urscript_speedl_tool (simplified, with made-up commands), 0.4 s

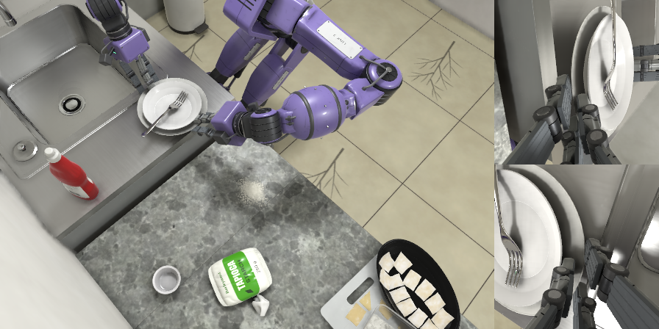R -260 911 708, 29 92 -27, -68 40 62, 6. L -104 917 589, -68 59 43, -50 -80 31, 2. Camera 1044, 2 90 44, 100 -3 0

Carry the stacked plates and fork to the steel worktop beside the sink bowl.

right: speedl(in_tool([0.000, 0.011, 0.027, 0.00, 0.00, 0.00]), a=5)
right: rq_move(255)
left: speedl(in_tool([0.001, -0.026, 0.016, 0.00, 0.00, 0.00]), a=5)
left: rq_move(255)
